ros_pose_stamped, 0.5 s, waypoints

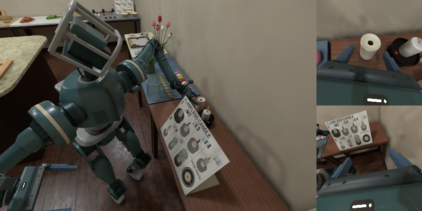R 288 -298 335, 56 68 -48, 78 -63 2, 110. L 312 594 82, 71 42 -57, 50 -86 0, 84. Base. Camera 591 -271 817, -44 59 -68, 80 60 1
right_pose: {position: {x: 0.2885, y: -0.2983, z: 0.3355}, orientation: {x: -0.773, y: -0.375, z: -0.465, w: 0.214}}
right_gripper: {position: 0.1100}
left_pose: {position: {x: 0.3118, y: 0.5941, z: 0.0821}, orientation: {x: -0.856, y: -0.231, z: -0.446, w: 0.122}}
left_gripper: {position: 0.0839}
base: {forward: 0.0000, left: 0.0000, turn_left: 0.000}

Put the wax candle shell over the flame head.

left_pose: {position: {x: 0.3450, y: 0.6141, z: 0.0554}, orientation: {x: -0.856, y: -0.231, z: -0.446, w: 0.123}}
base: {forward: 0.0001, left: 0.0000, turn_left: 0.000}
